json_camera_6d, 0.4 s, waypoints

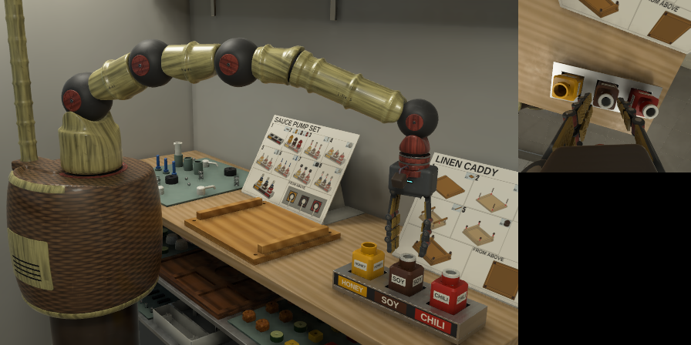R 324 156 1310, 0 96 28, 85 15 -51, 52. Base. Camera 664, 0 -96 -28
{"arm": {"position": [0.324, 0.156, 1.310], "rotation": [0.531, -0.233, 0.815, 0.848, 0.149, -0.509], "gripper": 0.052}, "base": [0.000, 0.000, 0.000]}

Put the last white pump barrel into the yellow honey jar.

{"arm": {"position": [0.249, 0.079, 1.424], "rotation": [0.552, -0.229, 0.801, 0.834, 0.158, -0.529], "gripper": 0.052}, "base": [0.000, 0.000, 0.000]}
